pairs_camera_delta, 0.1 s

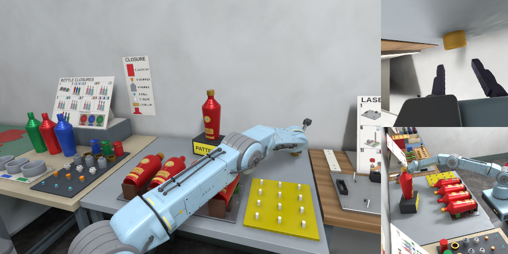R 490 78 1010, 55 17 82, -81 -14 57, 47. Base. Camera 500, -8 -94 -34

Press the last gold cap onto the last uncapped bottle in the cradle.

position x=+2 y=+8 z=+4 rotation rx=+0.2 ry=+0.0 rz=-0.2
